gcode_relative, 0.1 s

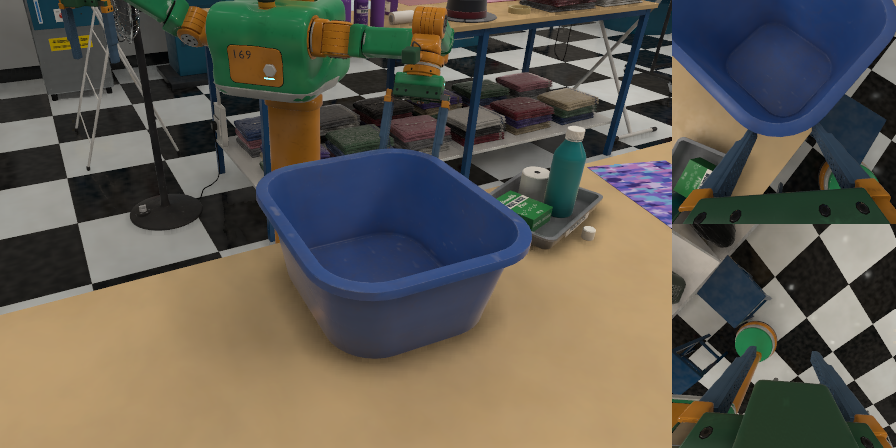R 346 -251 238, 0 0 -100, 0 -100 0, 80. L 408 418 140, 48 0 -88, -1 -100 -1, 80. Camera 1315 581 553, -81 -26 -52, -31 95 1

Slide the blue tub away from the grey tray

T2 G91 G1 X17.2 Y-2.4 Z1.0 A-0.3 B-2.7 C0.0 S80.0
